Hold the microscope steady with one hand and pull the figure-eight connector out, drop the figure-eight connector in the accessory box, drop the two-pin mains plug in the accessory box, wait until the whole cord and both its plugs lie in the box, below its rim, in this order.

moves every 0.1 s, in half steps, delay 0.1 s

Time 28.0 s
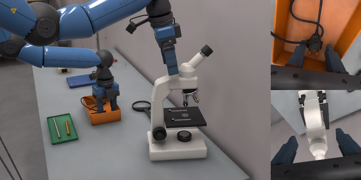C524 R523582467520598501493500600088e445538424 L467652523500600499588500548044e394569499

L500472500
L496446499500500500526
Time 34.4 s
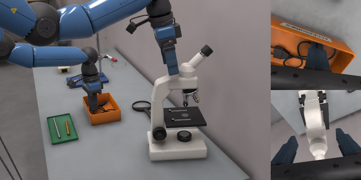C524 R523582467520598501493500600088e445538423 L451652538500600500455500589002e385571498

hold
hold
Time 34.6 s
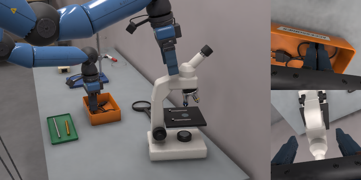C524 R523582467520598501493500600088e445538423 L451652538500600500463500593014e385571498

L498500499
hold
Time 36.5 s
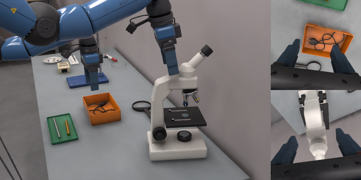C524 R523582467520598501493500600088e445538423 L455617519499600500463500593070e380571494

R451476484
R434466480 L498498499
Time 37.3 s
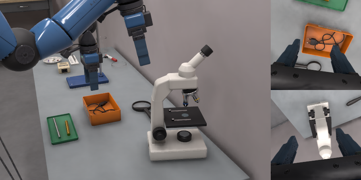C524 R503572460520598502492500600088e433551419 L455617519500600500463500593070e380571494

hold
hold
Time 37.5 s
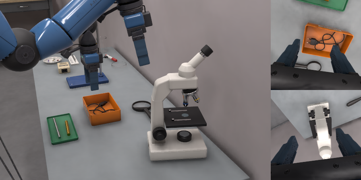C524 R503572461520598502493500600088e433551419 L455617519500600500463500593070e380571494

hold
hold
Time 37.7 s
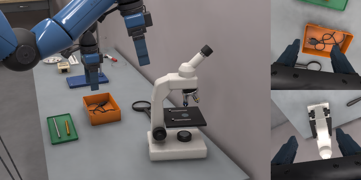C524 R503572461520598501493500600088e433551419 L455617519500600500463500593070e380571494

hold
hold
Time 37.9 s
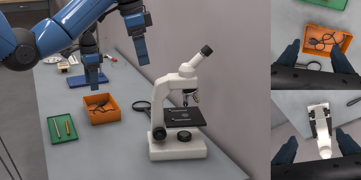C524 R503572460520598502493500600088e433551419 L455617519500600500463500593070e380571494

hold
hold
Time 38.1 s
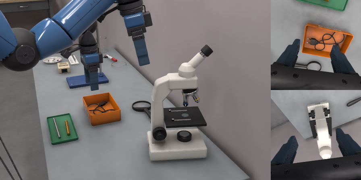C524 R503572460520598501493500600088e433551419 L455617519500600500463500593070e380571494

hold
hold
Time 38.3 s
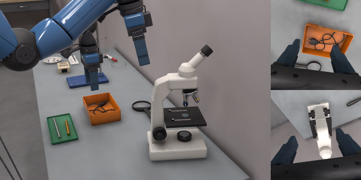C524 R503572460520598501493500600088e433551419 L455617519500600500463500593070e380571494

hold
hold
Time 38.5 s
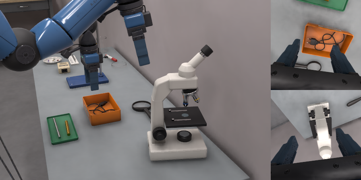C524 R503572460520598501493500600088e433551419 L455617519500600500463500593070e380571494

done
